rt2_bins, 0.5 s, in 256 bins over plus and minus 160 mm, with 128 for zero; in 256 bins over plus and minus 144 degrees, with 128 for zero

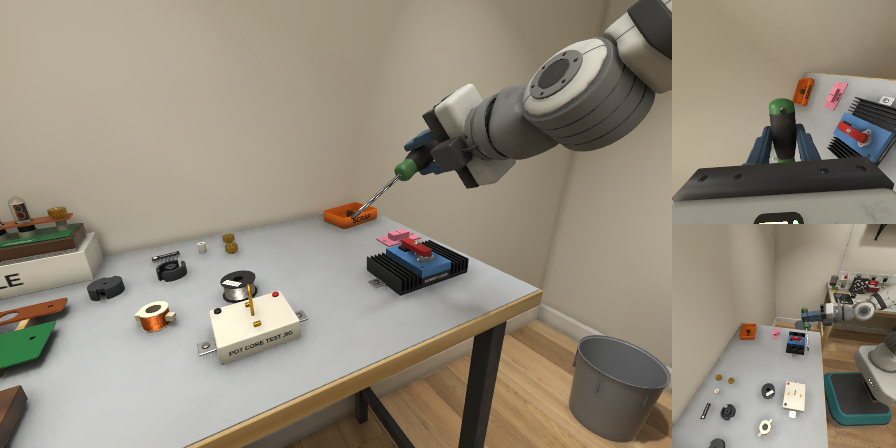R 568 -50 1033, 91 -25 -33, -41 -39 -83, 33. Base. Camera 270 344 1107, 74 -57 -35, -62 -78 -3

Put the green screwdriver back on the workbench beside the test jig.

0 136 148 91 143 138 132 254 128 128 128
